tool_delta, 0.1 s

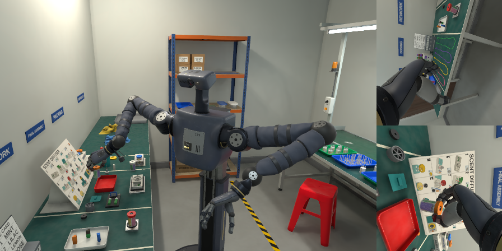R -526 660 1323, -36 82 44, -77 0 -63, 34, tips 14 23 124, 21 72 125, 4 73 126, -12 67 121, -28 69 109. L 115 604 751, -14 83 -54, 97 0 -24, 76, tips 15 -1 124, 21 -92 126, 4 -92 126, -13 -93 122, -27 -91 109. Base. Camera 1620, 0 29 96, 100 -2 0

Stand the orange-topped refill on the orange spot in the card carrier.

R470463521503500505485t500515496i499491498m501494499r500500500l500500500 L500500500500500500501t500500500i500500500m500500500r500500500l499497499 B500500500
